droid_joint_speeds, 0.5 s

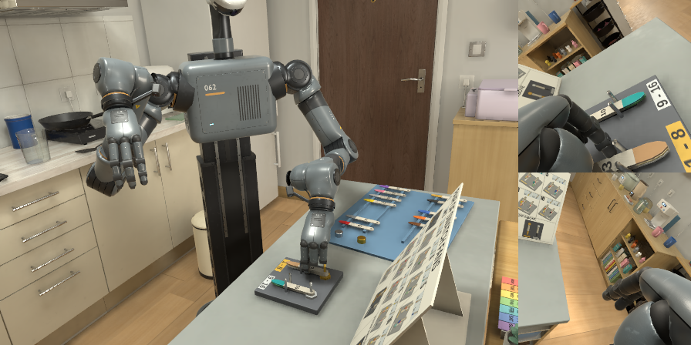R joints 19 38 9 138 41 -114 28, 480 -301 324, 0 1 -100, 100 0 0, 96, tips 17 -13 122, 29 106 123, 6 107 125, -18 107 121. L joints 17 27 -38 106 24 -63 17, 551 62 37, 0 -3 -100, -85 53 -2, 3, tips 17 -33 124, 25 -61 125, 6 -44 69, -13 -41 61. Torso joints 707. Base. Camera 1334 -260 596, -91 24 -34, 28 96 -7

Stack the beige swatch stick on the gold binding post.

[0.00, 0.00, 0.00, 0.00, 0.00, 0.00, 0.00, 0.00, 0.000, 0.000, 0.000, 0.000, 0.000, 0.000, 0.000, 0.000, 0.000, 0.000, 0.000, 0.000, 0.00, 0.00, 0.00, 0.00, 0.00, 0.00, 0.00, 0.90, -0.002, 0.013, 0.001, 0.000, -0.015, 0.001, 0.000, 0.000, 0.002, 0.000, 0.000, 0.002, 0.000, 0.000, 0.000, 0.000]
